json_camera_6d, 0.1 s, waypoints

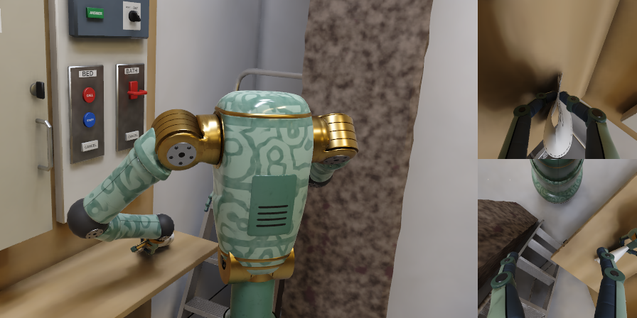R -41 134 1329, -6 96 26, -96 2 -29, 83, tips 0 -50 96, 0 49 97. L -268 254 1384, -40 46 79, -53 -82 21, 0, tips 0 7 95, 0 -4 95. Camera 1445, 6 -96 -26
{"right": {"position": [-0.041, 0.134, 1.329], "rotation": [0.287, 0.264, -0.921, -0.956, 0.018, -0.293], "gripper": 0.083, "thumb": [0.000, -0.050, 0.096], "index": [0.000, 0.049, 0.097]}, "left": {"position": [-0.268, 0.254, 1.384], "rotation": [-0.751, 0.333, -0.570, -0.526, -0.824, 0.213], "gripper": 0.000, "thumb": [0.000, 0.007, 0.095], "index": [0.000, -0.004, 0.095]}}

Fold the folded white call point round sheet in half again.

{"right": {"position": [-0.041, 0.134, 1.329], "rotation": [0.287, 0.265, -0.921, -0.956, 0.018, -0.293], "gripper": 0.083, "thumb": [0.000, -0.049, 0.096], "index": [0.000, 0.049, 0.097]}, "left": {"position": [-0.265, 0.260, 1.381], "rotation": [-0.742, 0.320, -0.589, -0.556, -0.785, 0.273], "gripper": 0.000, "thumb": [0.000, 0.005, 0.095], "index": [0.000, -0.003, 0.095]}}
